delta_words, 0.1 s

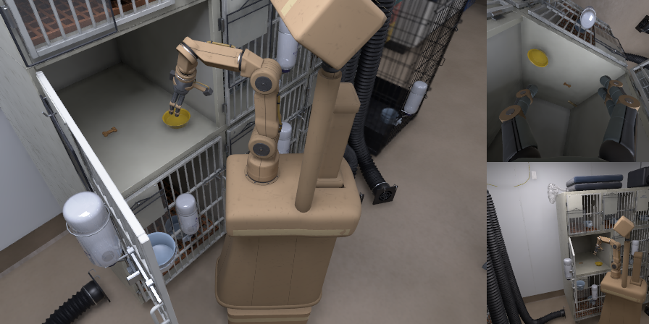R -196 718 946, -25 93 28, -30 20 -93, 87, tips 0 -51 122, 10 51 123, -10 51 123. Camera 1973, 0 73 69, 100 0 0

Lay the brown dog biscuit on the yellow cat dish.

R left 33 down 8 away 4 tipnear 1 cw 5 tipleft 11 close 13t500508500i500495500m500495500
